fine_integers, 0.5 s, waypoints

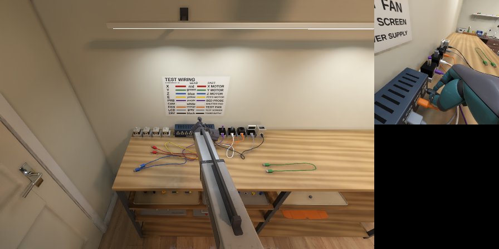R 799 -275 895, 49 -14 -86, -28 -96 -1, 0, tips 17 38 122, 16 61 122, 7 33 70, -8 29 64, -17 31 57. Base. Camera 35 145 1704, 74 -23 -64, -30 -95 0
79918,-27481,89495,29389,-4297,7976,0,1666,3781,12216,1590,6142,12210,715,3263,7043,-776,2924,6420,-1719,3100,5673,0,0,0

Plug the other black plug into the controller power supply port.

80589,-27566,89408,29389,-4299,7973,0,2100,6560,10774,2134,3281,11105,656,3261,7059,-862,2883,6244,-1647,3101,5759,3,-5,0
